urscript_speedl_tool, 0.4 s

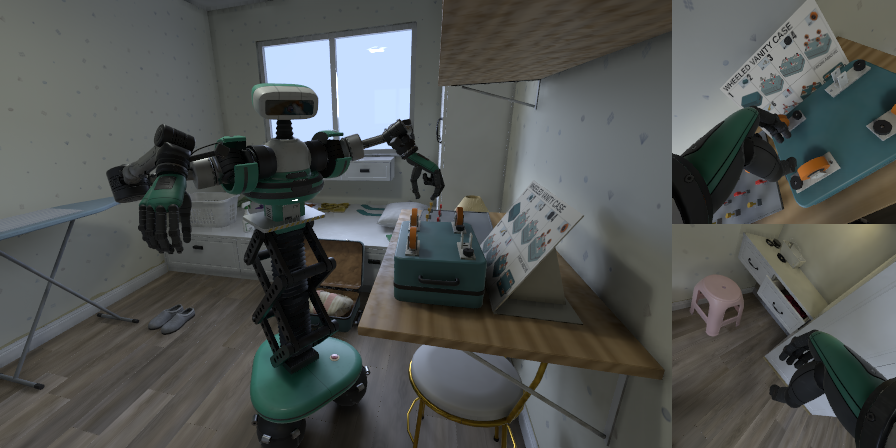R -324 219 613, 1 100 0, 7 0 -100, 42, tips 15 18 125, 21 75 125, 4 76 125, -12 76 122, -28 78 109. L 276 235 1007, -1 100 0, -94 -1 33, 30, tips 15 -24 124, 24 -69 125, 7 -70 125, -10 -40 66, -21 -39 59. Base. Camera 1336, -1 30 95, 100 4 0

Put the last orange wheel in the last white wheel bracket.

speedl(in_tool([0.000, 0.000, 0.000, 0.00, 0.00, 0.00]), a=5) # right
rq_move(143) # right
set_thumb([0.000, 0.000, 0.000]) # right
set_index([0.000, 0.000, 0.000]) # right
set_middle([0.000, 0.000, 0.000]) # right
set_ring([0.000, 0.000, 0.000]) # right
set_little([0.000, 0.000, 0.000]) # right
speedl(in_tool([-0.100, -0.121, 0.006, 0.01, 0.01, 0.71]), a=5) # left
rq_move(174) # left
set_thumb([0.000, 0.000, 0.000]) # left
set_index([0.000, 0.000, 0.000]) # left
set_middle([0.000, 0.000, 0.000]) # left
set_ring([0.000, 0.000, 0.000]) # left
set_little([0.000, 0.000, 0.000]) # left
set_base([0.000, 0.000, 0.000])
